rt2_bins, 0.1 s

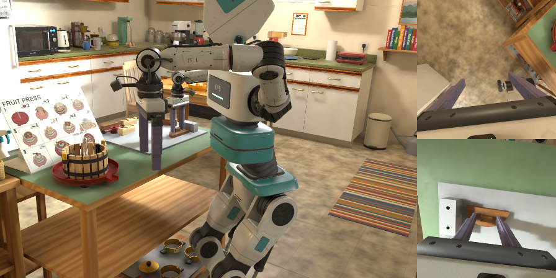R 134 -534 44, -1 0 -100, 84 54 0, 58. L 493 355 244, 0 0 -100, 0 -100 0, 128. Base. Camera 739 1369 630, -36 -88 -30, -93 37 4

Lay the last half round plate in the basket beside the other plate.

0 128 128 128 128 128 128 140 128 128 128 128 128 128 0 128 128 128
